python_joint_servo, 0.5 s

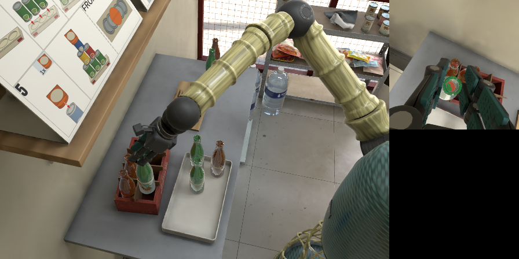R joints 131 18 68 96 -83 -62 63, 804 109 319, 56 15 -81, 25 -97 -1, 27. Torso joints 527. Camera 468 631 1167, 19 -60 -77, -95 -30 0
arm.servo_j([2.290, 0.320, 1.191, 1.672, -1.451, -1.077, 1.099])
arm.gripper.move(0.027)
torso.move(0.527)

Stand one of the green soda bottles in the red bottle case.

arm.servo_j([2.288, 0.314, 1.185, 1.652, -1.451, -1.071, 1.093])
arm.gripper.move(0.001)
